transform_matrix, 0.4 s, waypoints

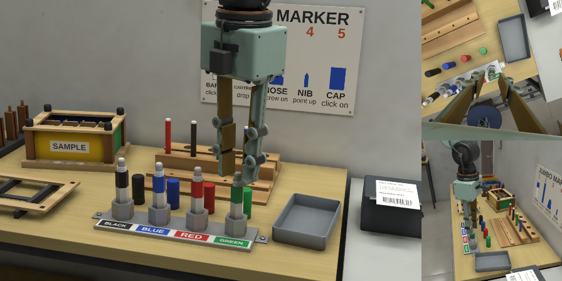R 751 -415 137, 0 0 -100, -50 -86 0, 40. Camera -163 -594 508, 92 23 -33, 25 -97 2
matrix: 0.864 -0.503 0.002 0.751 -0.503 -0.864 -0.002 -0.415 0.003 0.001 -1.000 0.137; gripper: 0.040

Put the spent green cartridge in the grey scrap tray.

matrix: 0.866 -0.501 0.002 0.751 -0.501 -0.866 -0.003 -0.415 0.003 0.001 -1.000 0.137; gripper: 0.008
